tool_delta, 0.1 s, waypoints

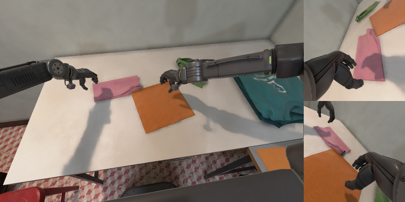R 68 495 437, -14 99 4, -54 -11 83, 44, tips 13 11 105, 18 68 105, 4 68 105, -11 68 102, -23 70 92. L -303 519 468, -5 100 6, -63 2 -78, 42, tips 13 -12 104, 18 -67 105, 3 -67 105, -11 -68 103, -23 -69 92. Base. Head -9 54. Camera 1397, 0 81 58, 100 0 0

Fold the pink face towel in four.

R488466495502500500501t500499500i500500500m500500500r500500500l500499500 L500497507500496519500t500501500i500499500m500500500r500500500l500500500 B500500500 E503500
